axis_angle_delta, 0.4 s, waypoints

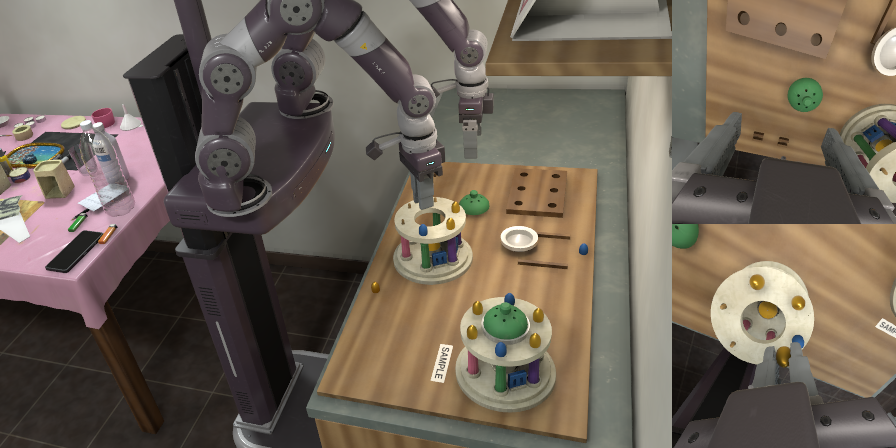R 392 -54 193, 0 -1 -100, 60 -80 1, 16. L 447 219 171, 0 0 -100, 7 -100 0, 94. Base. Camera 673 -1109 944, -34 74 -58, 94 31 -14

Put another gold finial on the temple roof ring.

right position: -4.7 6.0 -2.8; rotation: 0.03 0.06 1.00 12.6; gripper: 1.0
left position: 0.0 0.0 0.0
base: 0.0 0.0 0.0
